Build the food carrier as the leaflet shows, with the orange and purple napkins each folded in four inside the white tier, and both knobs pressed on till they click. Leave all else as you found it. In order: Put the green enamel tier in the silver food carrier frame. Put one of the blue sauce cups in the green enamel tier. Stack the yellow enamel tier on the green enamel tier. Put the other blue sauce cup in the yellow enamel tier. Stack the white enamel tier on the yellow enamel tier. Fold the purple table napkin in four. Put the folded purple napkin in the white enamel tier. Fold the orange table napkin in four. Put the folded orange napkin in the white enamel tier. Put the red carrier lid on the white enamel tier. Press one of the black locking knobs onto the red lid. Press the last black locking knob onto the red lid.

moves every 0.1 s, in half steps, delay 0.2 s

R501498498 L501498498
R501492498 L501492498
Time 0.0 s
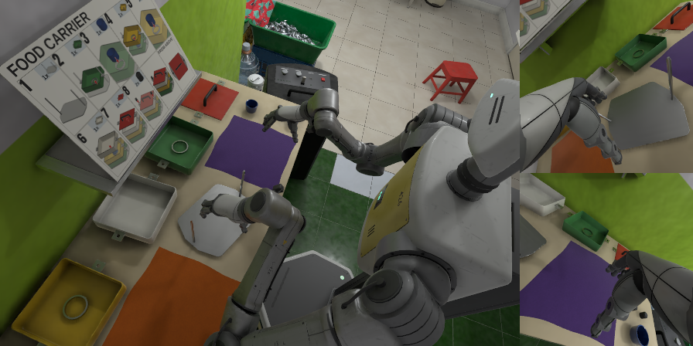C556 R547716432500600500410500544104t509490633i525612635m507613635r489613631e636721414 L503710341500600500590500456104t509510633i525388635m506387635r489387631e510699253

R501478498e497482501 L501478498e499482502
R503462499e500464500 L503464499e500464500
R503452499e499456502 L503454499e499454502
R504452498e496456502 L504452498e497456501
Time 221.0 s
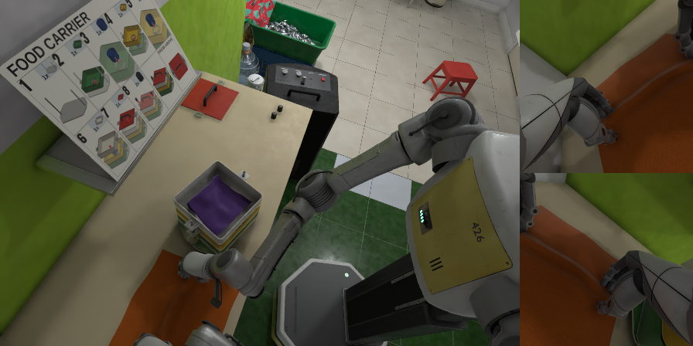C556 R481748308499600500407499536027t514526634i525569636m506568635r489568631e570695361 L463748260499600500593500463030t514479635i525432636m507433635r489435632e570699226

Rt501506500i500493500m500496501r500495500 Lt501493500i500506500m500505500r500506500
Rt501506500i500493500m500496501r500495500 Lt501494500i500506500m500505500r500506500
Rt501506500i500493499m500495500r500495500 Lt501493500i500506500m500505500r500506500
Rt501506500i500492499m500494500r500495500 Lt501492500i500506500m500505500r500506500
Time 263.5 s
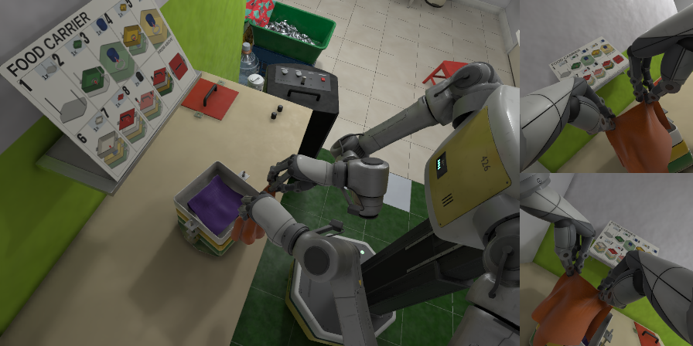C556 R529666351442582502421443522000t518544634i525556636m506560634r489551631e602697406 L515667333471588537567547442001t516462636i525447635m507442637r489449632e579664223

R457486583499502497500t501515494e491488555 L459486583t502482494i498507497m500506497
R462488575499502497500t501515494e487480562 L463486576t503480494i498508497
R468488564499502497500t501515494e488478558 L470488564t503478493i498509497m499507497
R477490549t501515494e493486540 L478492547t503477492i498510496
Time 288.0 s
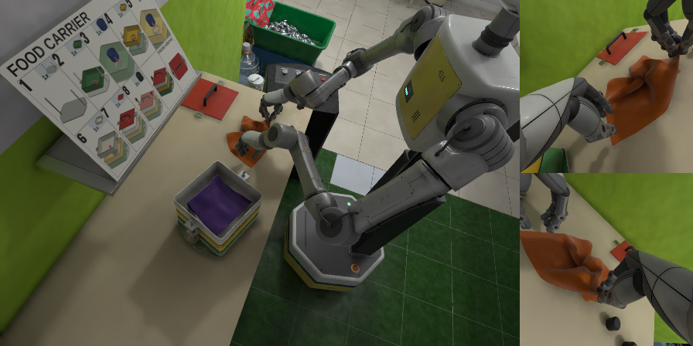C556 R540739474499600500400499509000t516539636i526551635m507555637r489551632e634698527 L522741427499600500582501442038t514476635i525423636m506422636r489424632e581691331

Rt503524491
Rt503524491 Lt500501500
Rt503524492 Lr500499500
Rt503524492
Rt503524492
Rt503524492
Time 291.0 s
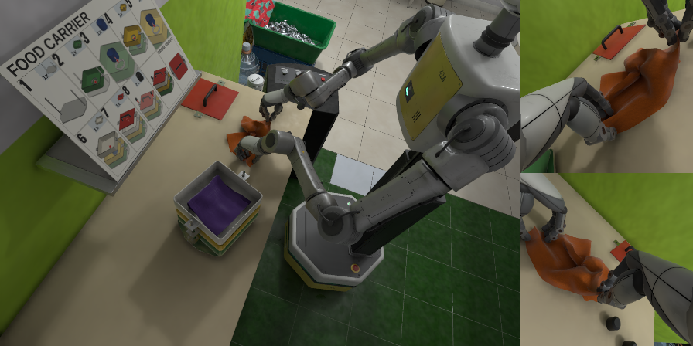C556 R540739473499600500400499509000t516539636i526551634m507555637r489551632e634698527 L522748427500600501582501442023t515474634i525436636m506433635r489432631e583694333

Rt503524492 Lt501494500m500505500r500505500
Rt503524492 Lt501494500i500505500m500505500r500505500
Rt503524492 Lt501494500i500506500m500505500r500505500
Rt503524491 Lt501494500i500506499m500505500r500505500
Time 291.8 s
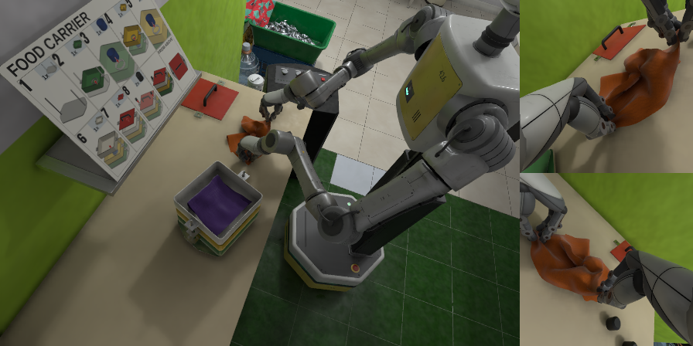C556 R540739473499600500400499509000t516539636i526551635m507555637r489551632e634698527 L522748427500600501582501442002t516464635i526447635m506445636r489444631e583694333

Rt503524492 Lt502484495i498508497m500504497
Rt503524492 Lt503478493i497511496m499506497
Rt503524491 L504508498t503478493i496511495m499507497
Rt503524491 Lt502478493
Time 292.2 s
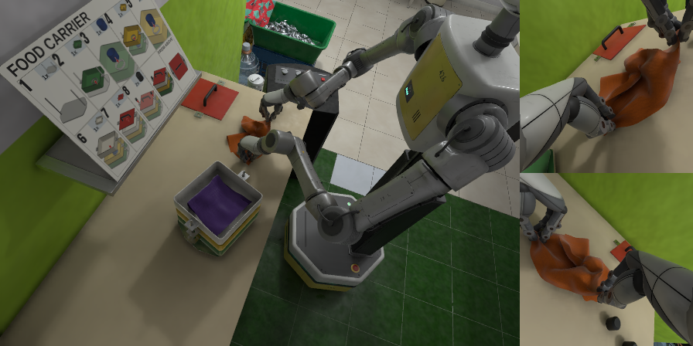C556 R540739473499600500400499509000t516539636i526551635m507555637r489551632e634698527 L522748427500600501582501442000t516463635i526448635m507445636r489449631e583694333

Rt503524492 Lt502479493
Rt503524492 L502498497t502479493
Rt503524492 L502482497t502479493
Rt503524492 L502466497t502479493
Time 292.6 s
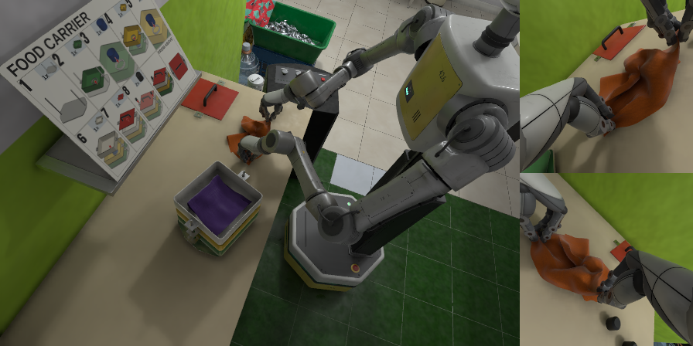C556 R540739473499600500400499509000t516539636i526551635m507555637r489551632e634698527 L522748427500600501582501442000t516462635i524447635m506445636r489449631e584694333

Rt503524491 L503458499t502479493
Rt503524491 L503462499t502479492
Rt503524491 L503472499t502479492
Rt503524492 L503484499t502479492
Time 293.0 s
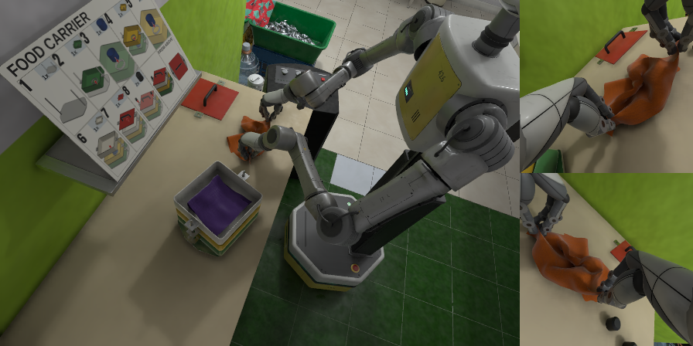C556 R540739473499600500400499509000t516539636i526551635m507555637r489551632e634698527 L522741427500600501582501442000t516462635i524447635m506445636r489449631e582692332

Rt503524492 Lt502479493
Rt503524492 L501498498t502479493
Rt503524492 Lt502479493
Rt503524492 Lt502479492
Rt503524491 Lt502479492
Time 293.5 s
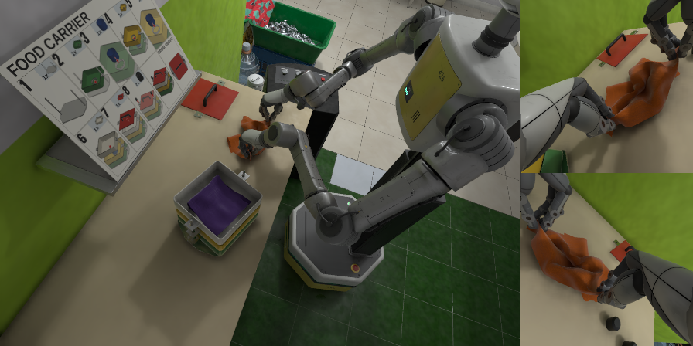C556 R540739473499600500400499509000t516539636i526551635m507555637r489551632e634698527 L522739427500600501582501442000t516462635i524447635m506445636r489449631e581691331

Rt503524491 Lt502479492
Rt503524491 L501500498t502479493
Rt503524492 Lt502479493
Rt503524492 Lt502479493
Rt503524492 Lt502479492
Rt503524492 Lt502479492
R502492497t503524492 L500492496t502479492
R503470490501504503500t503524491 L495470488501500503500t502479493e487484486
R506450485501508505500t503524491 L490450481t502479493
R507440481501510505500t503524492 L486440476502500504500t502479493
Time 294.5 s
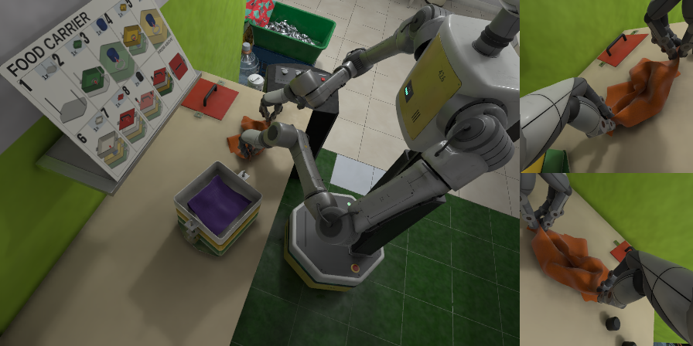C556 R540737473498600500401498511000t516539636i526551635m507555637r489551632e634698527 L521737426499600501582502442000t516462635i524447635m506445636r489449631e580690330

R507436479502512504500t503524492e472504484 L484434475504500505500t502479493
R507432479501512505500t503524492 L486434476504500505500t502479492
R507430479502512508500t503524491 L487432474503500506500t502479492
R510430478505510512500t503524491 L489430475505498507500t502479492
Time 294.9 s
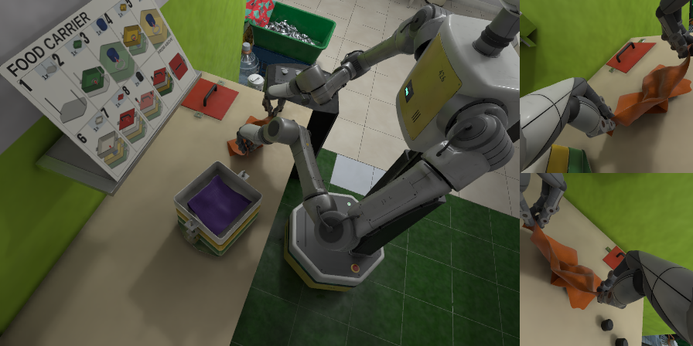C556 R541723469493600502402493519000t516539636i526551635m507555637r489551632e630699523 L518723421496600504582506442000t516462635i524447635m506445636r489449631e577685324

R513428477506510517500t503524491 L491430476506498510500t502479493
R513430477507510520500t503524492e472506477 L495434476507500511500t502479493
R514434480509510524500t503524492e473502480 L496440479509500512500t502479493
R513438482510508527500t503524492e477504480 L498444480508500514500t502479493
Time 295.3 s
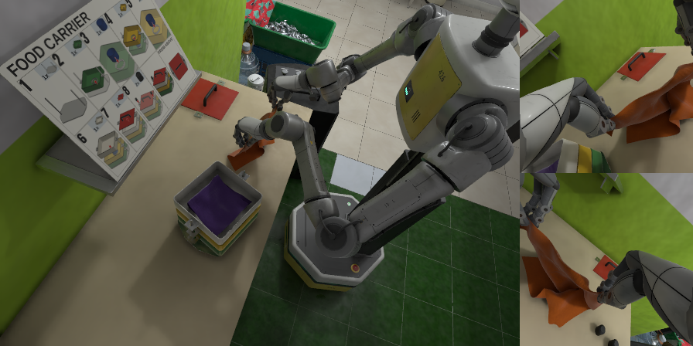C556 R543707464481598506406480526000t516539636i526551635m507555637r489551632e625701518 L515708416488599508581514443000t516462635i524447635m506445636r489449631e576681318

R513442482508508526500t503524492e484508472 L499446481508500514500t502479492
R513444482508508526500t503524491e496520454 L499446481509500512500t502479492
R513442482510508527500t503524491e508530438 L499446481509500512500t502479492
R513442482510508527500t503524492e515532430 L499446481510498515500t502479493
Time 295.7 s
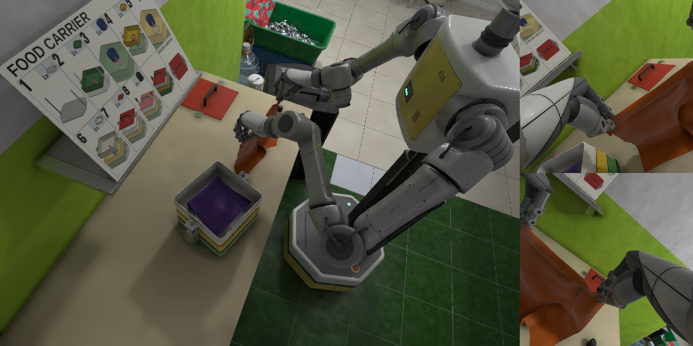C556 R544694461463592514414460530000t516539636i526551635m507555637r489551632e622703511 L514696412478596515579526445000t516462635i524447635m506446636r489449631e578679312

R513444482508506526500t503524492e516528433 L500448484510498515500t502479493
R512448484509506524500t503524492e513522441 L500452484509500512500t502479493
R510456487509506521500t503524492e512516451 L498460487506500510500t502479493
R507470492505506515500t503524492e511510465 L499470490505500507500t502479493
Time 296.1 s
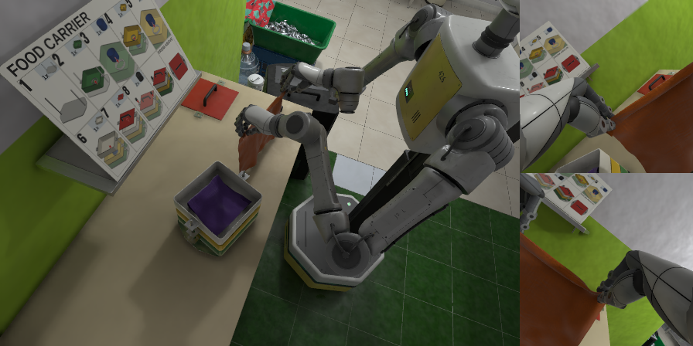C556 R546681457447582523425443532000t516539636i526551635m507555637r489551632e625710496 L513684408469592522576538448000t516462635i524447635m506446636r489449631e580678307

R505480496504504509500t503524491e508506477 L500482496t502479493
Rt503524491e505502491 L501492498501500503500t502479492
R502498501501500503500t503524491 L502496501t502479492
Rt503524492 Lt502479492
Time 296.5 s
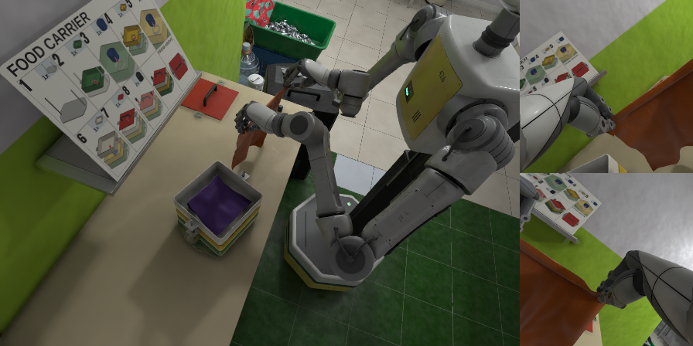C556 R547676456442577527430436532000t516539636i526551635m507555637r489551632e627711490 L512680406465591524575542449000t516462635i524447635m506446636r489449631e581677306

Rt503524492 Lt502479493
Rt503524492 Lt502479493
Rt503524491 Lt502479493
R503500502t503524491 Lt502479493
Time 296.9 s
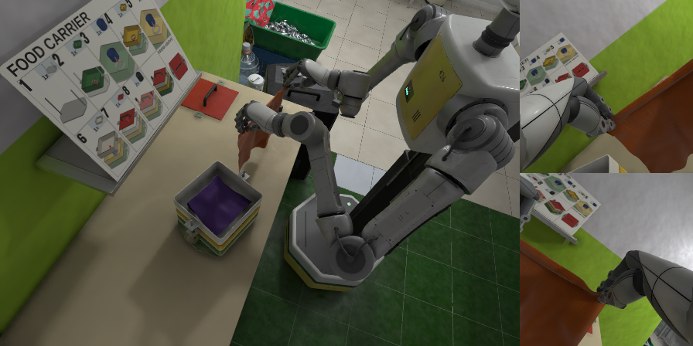C556 R546676456441576527431435532000t516539636i526551635m507555637r489551632e627711491 L512680407465591524575542449000t516462635i524447635m506446636r489449631e581677306

R496516507499498495500t503524491 L495516504499500497500t502479492
R489536512496498491500t503524492 L487536511497500494500t502479492
R481546517494498487500t503524492 L479548516495500493500t502479492e488504516
R476550518494498487500t503524492 L478550518494500494500t502479493
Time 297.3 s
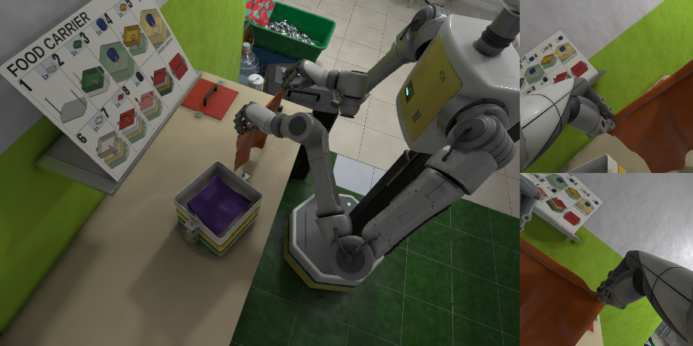C556 R545680457444579525428439532000t516539636i526551635m507554637r489551632e629711492 L511684408467592523576540448000t516462635i524447635m506446636r489449631e581678307

R472550521494498487500t503524492 L475548520494500494500t502479493
R470546524494498487500t503524492e501494522 L471546522496500495500t502479493
R469542526494500487500t503524492e494492522 L468542523496500495500t502479493
R466540527495500488500t503524492 L465540524496500495500t502479492
